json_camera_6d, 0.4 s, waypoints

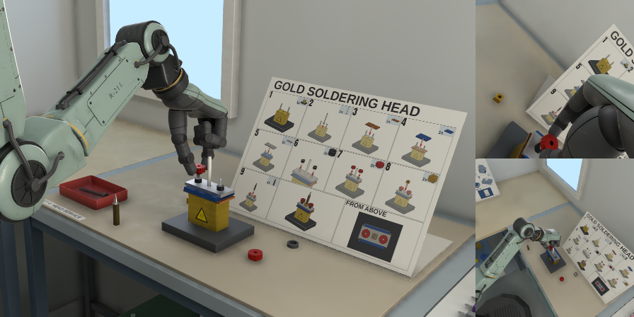R -73 9 1123, 7 97 24, 64 -23 74, 9, tips 19 36 148, 21 75 150, 8 54 76, -13 52 68. Camera 1360, 4 -95 -32
{"arm": {"position": [-0.073, 0.009, 1.123], "rotation": [-0.768, -0.097, 0.633, 0.636, -0.229, 0.737], "gripper": 0.009, "thumb": [0.019, 0.036, 0.148], "index": [0.021, 0.075, 0.150], "middle": [0.008, 0.054, 0.076], "ring": [-0.013, 0.052, 0.068]}}

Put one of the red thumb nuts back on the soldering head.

{"arm": {"position": [-0.074, 0.014, 1.125], "rotation": [-0.768, -0.096, 0.633, 0.636, -0.228, 0.737], "gripper": 0.012, "thumb": [0.020, 0.034, 0.148], "index": [0.021, 0.077, 0.150], "middle": [0.008, 0.053, 0.077], "ring": [-0.013, 0.052, 0.068]}}
